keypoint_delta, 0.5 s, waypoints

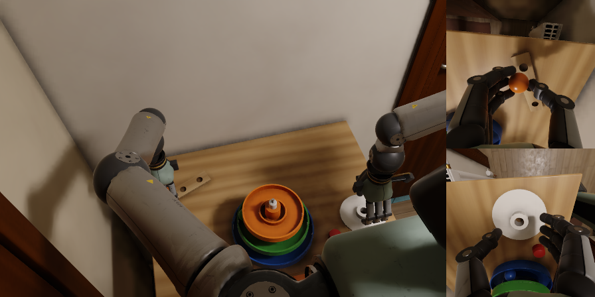R 309 1038 566, -1 100 1, 21 1 -98, 66, tips 0 -42 145, 23 41 146, 0 41 146, -23 41 147. L -256 1039 640, 0 100 -1, -20 1 98, 31, tips 0 22 144, 23 -17 145, 0 -27 147, -23 -17 145. Base. Camera 1101, -7 80 60, 100 8 0

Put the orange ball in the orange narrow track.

R500500500500500504501500495t500500500i500500500m500500500r500500500 L585446474507502463497496492t500493498i500501500m500514497r500501500 B500500500
